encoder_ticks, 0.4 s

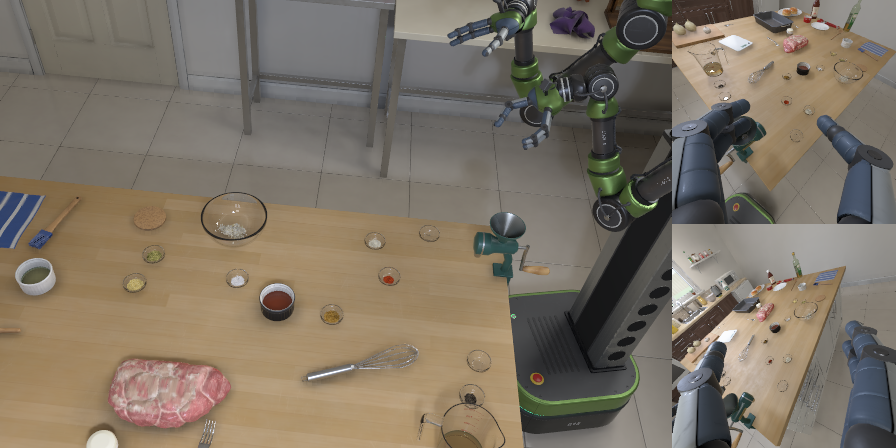R joints 30 22 141 90 -92 98, 527 -230 483, 88 37 -30, 28 -91 -30, 126, tips 0 -75 146, 12 74 147, -12 74 147. L joints -56 15 141 -38 -94 126, 460 1 382, 75 44 -50, 50 -86 0, 74, tips 0 46 146, 12 -45 147, -12 -45 147. Torso joints 714. Base. Camera 1116 1196 1412, -13 -66 -74, -99 13 5
2388,2301,3655,3070,998,3168,126,0,-75,146,12,74,147,-12,74,147,1416,2224,3651,1615,980,3480,74,0,46,146,12,-45,147,-12,-45,147,714,0,0,2048

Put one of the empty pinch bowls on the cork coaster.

2388,2301,3654,3070,998,3167,126,0,-75,146,12,74,147,-12,74,147,1416,2224,3650,1615,981,3480,74,0,46,146,12,-44,147,-12,-44,147,714,0,120,1988
